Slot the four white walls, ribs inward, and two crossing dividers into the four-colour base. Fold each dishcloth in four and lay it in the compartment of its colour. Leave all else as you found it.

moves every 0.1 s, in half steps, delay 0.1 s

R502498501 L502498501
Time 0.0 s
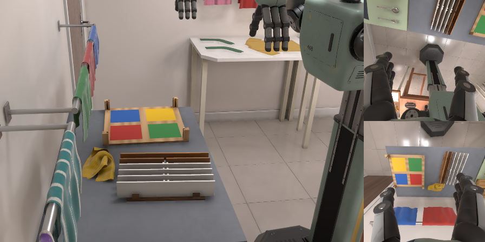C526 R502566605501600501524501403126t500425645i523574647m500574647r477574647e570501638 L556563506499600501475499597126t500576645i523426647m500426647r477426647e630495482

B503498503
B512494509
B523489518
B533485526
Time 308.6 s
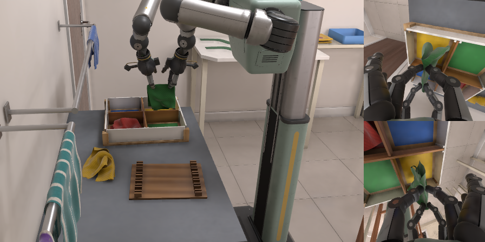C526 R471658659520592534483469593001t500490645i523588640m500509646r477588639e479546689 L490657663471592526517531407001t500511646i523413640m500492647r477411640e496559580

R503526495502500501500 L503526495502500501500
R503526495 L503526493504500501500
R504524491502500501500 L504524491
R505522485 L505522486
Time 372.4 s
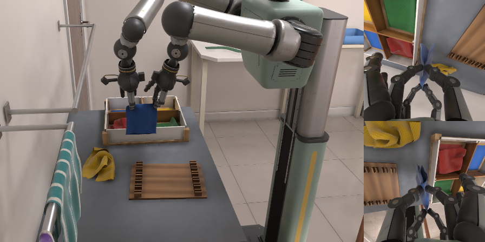C526 R457649581504597522475479595000t500490645i523577645m500508646r477577645e487544622 L478648586465593511526521406000t500509645i523412639m500491647r477412640e501554511

hold
hold
hold
hold
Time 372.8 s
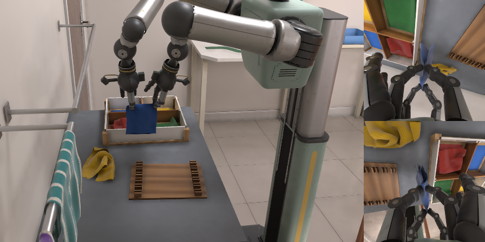C526 R457649581504597522475479595000t500490645i523577645m500508646r477577645e487544622 L478648586465593511526521406000t500509645i523412639m500491647r477412640e501554511

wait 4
B502494496
B505481489
B508467481
R497502515498500500500 B510456474
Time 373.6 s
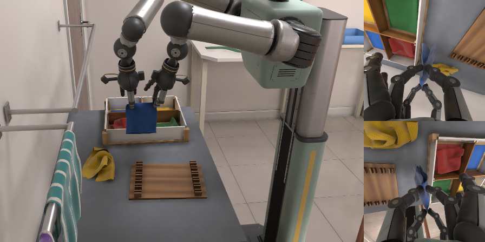C526 R456648584504597523476478595000t500490645i523577645m500508646r477577645e486544627 L477648589465593513524522405000t500509645i523412639m500491647r477412640e499554516

B512447469
B513442466
B513443466
B512447468
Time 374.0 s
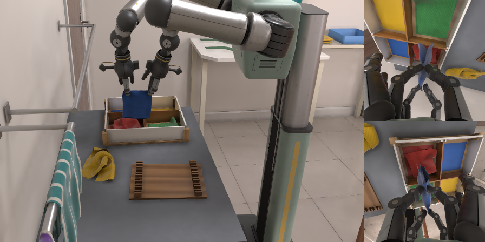C526 R449649615506597522484479596000t500490645i523577645m500508646r477577645e483544659 L471648619467593514517521404000t500509645i523412639m500491647r477412640e485554546

B511454473
B509462478
B506477486
B503489493
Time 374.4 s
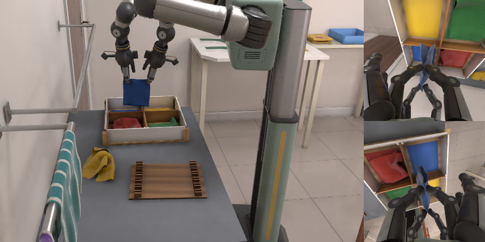C526 R444649653508598521493480598000t500490645i523577645m500508646r477578645e482544687 L467648654468593517507520402000t500509645i523412639m500491647r477412640e475554575

hold
hold
hold
hold
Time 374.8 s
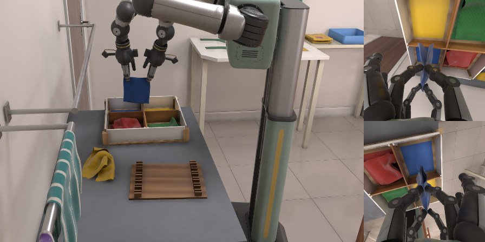C526 R444649656508597521494479598000t500490645i523577645m500508646r477578645e482544691 L466648657468593518506521402000t500509645i523412639m500491647r477412640e474554579

hold
hold
hold
hold
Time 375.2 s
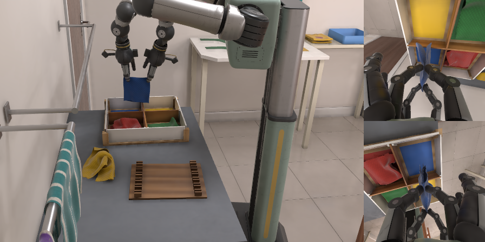C526 R444649657508597521494479598000t500490645i523577645m500508646r477578645e482544691 L466648658468593518506521402000t500509645i523412639m500491647r477412640e474554579

hold
hold
hold
hold
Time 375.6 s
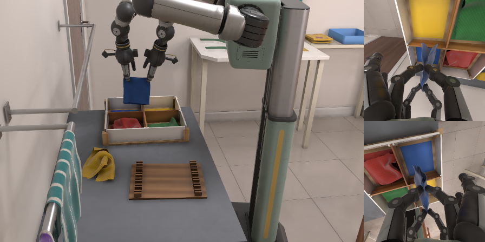C526 R444649656508597521494479598000t500490645i523577645m500508646r477578645e482544691 L466648657468593518506521402000t500509645i523412639m500491647r477412640e474554579

hold
hold
hold
hold
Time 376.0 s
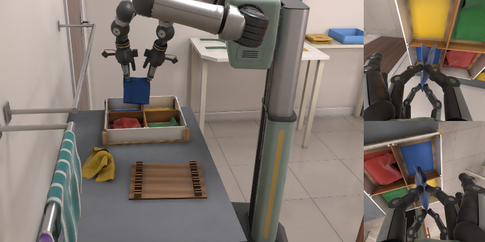C526 R444649656508597521494479598000t500490645i523577645m500508646r477578645e482544691 L466648658468593518506521402000t500509645i523412639m500491647r477412640e474554579

hold
hold
hold
hold
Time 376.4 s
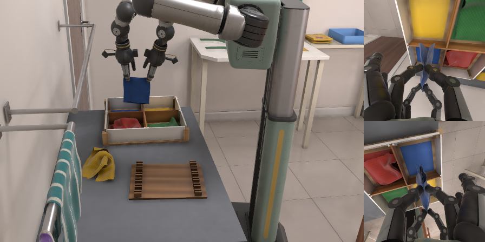C526 R444649656508597521494479598000t500490645i523577645m500508646r477578645e482544691 L466648658468593518506521402000t500509645i523412639m500491647r477412640e474554579

hold
hold
hold
hold
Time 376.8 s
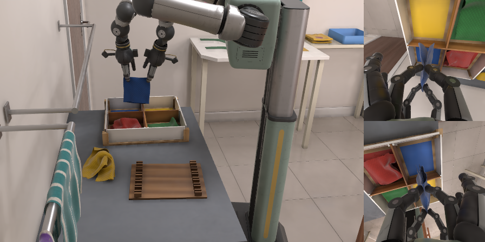C526 R444649656508597521494479598000t500490645i523577645m500508646r477578645e482544691 L466648658468593518506521402000t500509645i523412639m500491647r477412640e474554579

hold
hold
hold
hold
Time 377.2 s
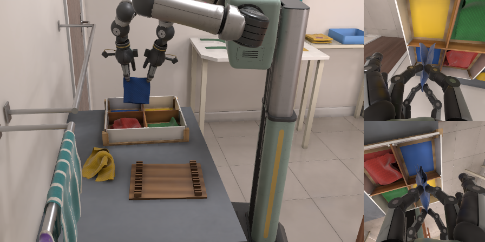C526 R444649656508597521494479598000t500490645i523577645m500508646r477578645e482544691 L466648658468593518506521402000t500509645i523412639m500491647r477412640e474554579

hold
hold
hold
hold
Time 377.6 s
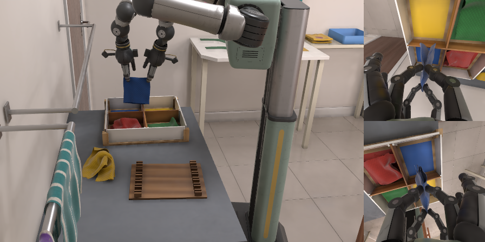C526 R444649656508597521494479598000t500490645i523577645m500508646r477578645e482544691 L466648658468593518506521402000t500509645i523412639m500491647r477412640e474554579

hold
hold
hold
hold
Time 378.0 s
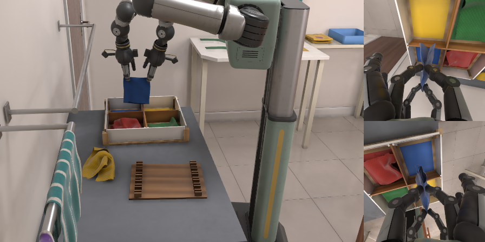C526 R444649656508597521494479598000t500490645i523577645m500508646r477578645e482544691 L466648658468593518506521402000t500509645i523412639m500491647r477412640e474554579

hold
hold
hold
hold
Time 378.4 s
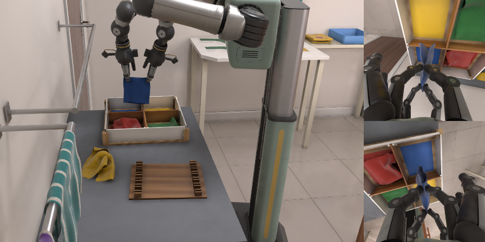C526 R444649656508597521494479598000t500490645i523577645m500508646r477578645e482544691 L466648658468593518506521402000t500509645i523412639m500491647r477412640e474554579

hold
hold
hold
hold
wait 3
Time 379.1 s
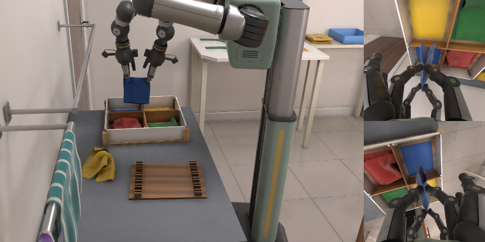C526 R444649656508597521494479598000t500490645i523577645m500508646r477578645e482544691 L466648658468593518506521402000t500509645i523412639m500491647r477412640e474554579

hold
hold
hold
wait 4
R501498504 L499498504
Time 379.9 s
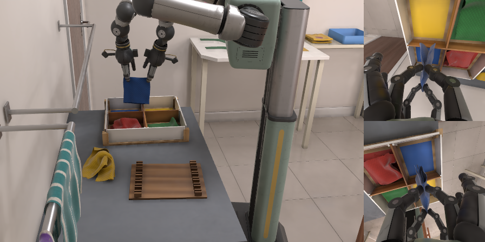C526 R444649656508597521494479598000t500490645i523577645m500508646r477578645e482544691 L466648658468593518506521402000t500509645i523412639m500491647r477412640e474554579

R498500509 L498500509
R493500514502498501500 L495500514502498501500
R492500518504498501500 L492500518504498501500
R491500521504498501500 L489500523504498501500
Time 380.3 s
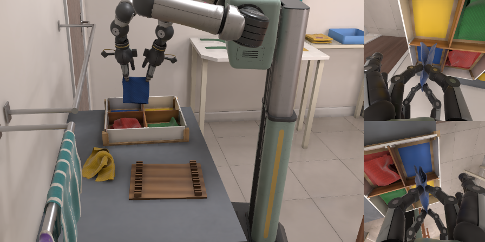C526 R443649658507597522494479597000t500490645i523577645m500508646r477578645e482544692 L465648659468593518507522403000t500509645i523412639m500491647r477412640e474555580

R487500524504496501500 L488500526504498501500
R486500526505496503500 L486500528504498501500
R486500526505498503500 L487502530506496501500
R488502526504498501500 L489502529507496503500
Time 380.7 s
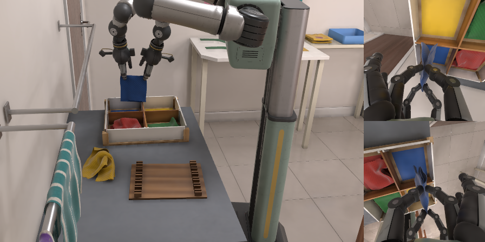C526 R439650664506596526492475596000t500490645i523577645m500508646r477578645e482544692 L461649666467592521509525404000t500509645i523412639m500491647r477412640e474557583

R488502526506498501500 L486500528505498503500
R486500526507496503500 L486500528504498501500
R486500526505496503500 L486500528504498501500
R488500526504498501500 L486500526505498503500
